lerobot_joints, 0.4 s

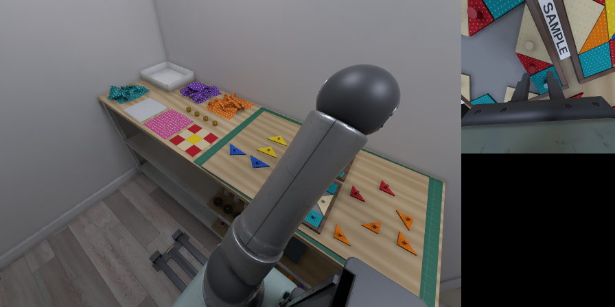R joints 103 30 7 107 -6 43 -72, -25 -492 878, 0 0 -100, -35 -94 1, 30. Torso joints 474. Base. Camera -18 87 1486, 43 -54 -72, -79 -62 0
{"j1.pos": 103.3, "j2.pos": 29.7, "j3.pos": 7.3, "j4.pos": 107.0, "j5.pos": -5.5, "j6.pos": 43.4, "j7.pos": -72.3, "grip.pos": 27, "t1.pos": 474.1, "forward.pos": 0.0, "left.pos": 0.0, "turn_left.pos": 0.0}

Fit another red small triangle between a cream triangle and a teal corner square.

{"j1.pos": 110.7, "j2.pos": 34.6, "j3.pos": 6.1, "j4.pos": 97.6, "j5.pos": -4.9, "j6.pos": 47.8, "j7.pos": -81.7, "grip.pos": 27, "t1.pos": 474.1, "forward.pos": -0.2, "left.pos": 0.0, "turn_left.pos": 0.0}
